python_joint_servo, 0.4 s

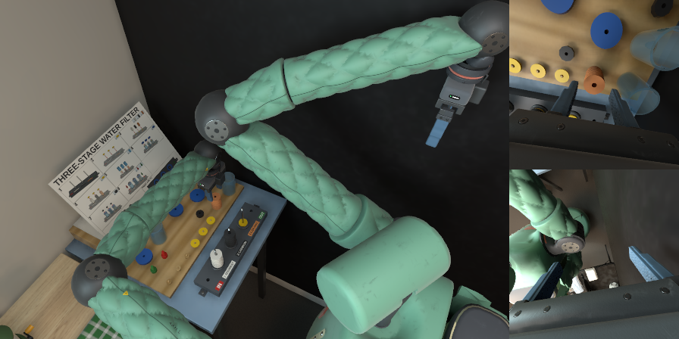R joints 124 -12 23 125 13 110 27, 102 -365 1523, 0 0 -100, 0 -100 0, 110. L joints 98 1 -100 89 -82 81 -90, 683 -278 983, 0 0 -100, 6 -100 0, 52. Torso joints 652. Base. Camera 133 316 2059, 34 -54 -77, -86 -51 -2
right.servo_j([2.168, -0.202, 0.397, 2.187, 0.235, 1.923, 0.470])
right.gripper.move(0.110)
left.servo_j([1.715, 0.014, -1.739, 1.550, -1.429, 1.409, -1.571])
left.gripper.move(0.052)
torso.move(0.652)
base.move(0.000, 0.000, 0.000)

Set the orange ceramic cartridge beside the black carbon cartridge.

right.servo_j([2.166, -0.202, 0.398, 2.187, 0.236, 1.924, 0.470])
left.servo_j([1.698, 0.010, -1.769, 1.549, -1.445, 1.377, -1.569])
